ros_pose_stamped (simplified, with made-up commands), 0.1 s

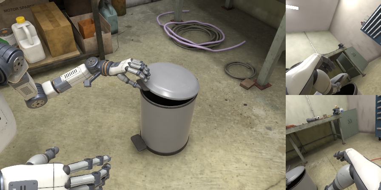R 426 -54 621, 12 82 -56, 99 -4 15, 96, tips 15 -12 123, 21 106 124, 4 106 125, -13 107 122, -28 104 102. L 414 404 426, 88 -7 -47, -46 11 -88, 41, tips 15 -19 124, 21 -74 125, 4 -75 125, -12 -75 122, -28 -77 109. Camera 623 -265 1038, -21 69 -69, 96 29 0
right_pose: {position: {x: 0.4259, y: -0.0545, z: 0.6209}, orientation: {x: -0.611, y: -0.638, z: -0.380, w: 0.273}}
right_gripper: {position: 0.0960}
right_thumb: {thumb_x: 0.0149, thumb_y: -0.0120, thumb_z: 0.1231}
right_index: {index_x: 0.0211, index_y: 0.1056, index_z: 0.1242}
right_middle: {middle_x: 0.0039, middle_y: 0.1063, middle_z: 0.1253}
right_ring: {ring_x: -0.0125, ring_y: 0.1067, ring_z: 0.1216}
right_little: {little_x: -0.0281, little_y: 0.1043, little_z: 0.1022}
left_pose: {position: {x: 0.4144, y: 0.4045, z: 0.4262}, orientation: {x: -0.558, y: 0.651, z: -0.365, w: 0.363}}
left_gripper: {position: 0.0409}
left_thumb: {thumb_x: 0.0151, thumb_y: -0.0186, thumb_z: 0.1244}
left_index: {index_x: 0.0208, index_y: -0.0742, index_z: 0.1253}
left_middle: {middle_x: 0.0039, middle_y: -0.0747, middle_z: 0.1250}
left_ring: {ring_x: -0.0123, ring_y: -0.0749, ring_z: 0.1216}
left_little: {little_x: -0.0280, little_y: -0.0769, little_z: 0.1092}

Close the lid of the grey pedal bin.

left_pose: {position: {x: 0.4090, y: 0.3984, z: 0.4024}, orientation: {x: -0.530, y: 0.668, z: -0.361, w: 0.376}}
left_gripper: {position: 0.0406}
left_thumb: {thumb_x: 0.0153, thumb_y: -0.0192, thumb_z: 0.1243}
left_index: {index_x: 0.0208, index_y: -0.0749, index_z: 0.1251}
left_middle: {middle_x: 0.0039, middle_y: -0.0749, middle_z: 0.1250}
left_ring: {ring_x: -0.0124, ring_y: -0.0749, ring_z: 0.1217}
left_little: {little_x: -0.0279, little_y: -0.0767, little_z: 0.1093}
